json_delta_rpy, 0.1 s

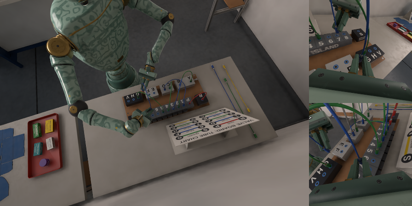R 557 -170 922, -3 80 -60, 100 3 -1, 12. L 423 -77 921, 21 -84 -50, -97 -24 1, 12. Base. Camera 784 -319 1801, -25 22 -94, 79 61 -7

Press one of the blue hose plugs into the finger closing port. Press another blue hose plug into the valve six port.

{"right": {"position": {"x": 0.1, "y": 0.4, "z": -0.8}, "grip": 0.00}, "left": {"grip": 0.00}}
